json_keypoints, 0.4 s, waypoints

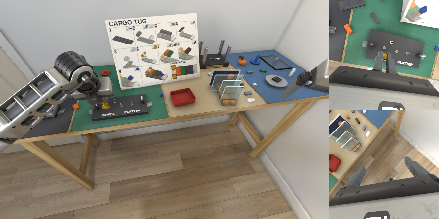R 345 -406 1008, 36 -22 -91, -53 -85 0, 110. L 533 183 887, 44 5 -90, 9 -100 -1, 11. Base. Camera 119 -8 1263, 67 -7 -74, -10 -100 0
{"right": {"points": [301.5, -379.7, 1116.8, 378.9, -351.1, 1008.0, 310.1, -461.4, 1007.8]}, "left": {"points": [480.2, 177.8, 995.0, 534.1, 167.9, 887.2, 531.3, 198.5, 887.4]}, "base": [0.0, 0.0, 0.000]}

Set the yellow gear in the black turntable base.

{"right": {"points": [301.5, -379.5, 1116.5, 378.8, -350.9, 1007.7, 310.1, -461.2, 1007.5]}, "left": {"points": [504.3, 181.3, 987.4, 557.3, 174.0, 879.6, 556.0, 194.0, 879.4]}}
